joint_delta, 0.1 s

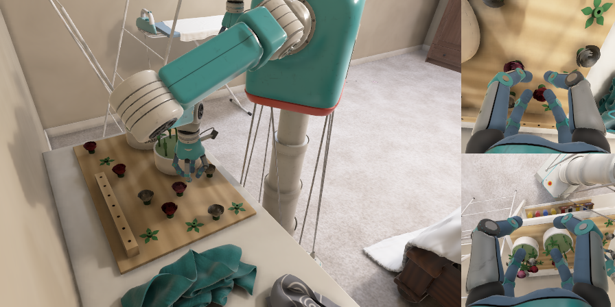R joints 83 45 -68 136 93 -92 17, 272 -118 372, 0 -1 -100, 0 100 -1, 60, tips 0 -37 123, 36 0 123, 0 36 123, -36 0 123. L joints 40 71 -87 133 -134 66 -83, 232 304 125, 0 0 -100, -96 -29 0, 27, tips 0 20 123, 20 0 123, 0 -21 123, -21 0 123. Torso joints 633. Base. Camera -129 948 723, 28 -77 -58, -93 -37 4

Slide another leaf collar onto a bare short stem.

Rt500500499i500500500m500500500r500500500 L443542482474446434486499i500500500m500500500r500500500 B500500500
